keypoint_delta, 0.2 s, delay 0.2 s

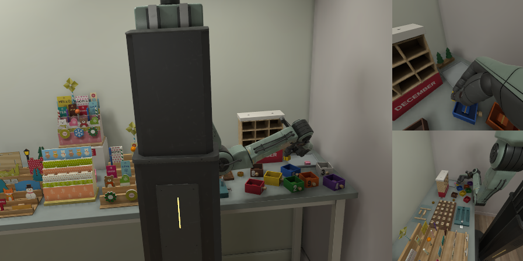R 381 682 1588, -41 78 48, 82 7 57, 0, tips 19 46 149, 22 65 151, 8 53 79, -13 51 70. Base. Camera 781, -2 33 94, 100 5 0

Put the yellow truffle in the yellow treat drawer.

R468508468475503458466503467t501508498i501492498m500500501r500500500 B500500500
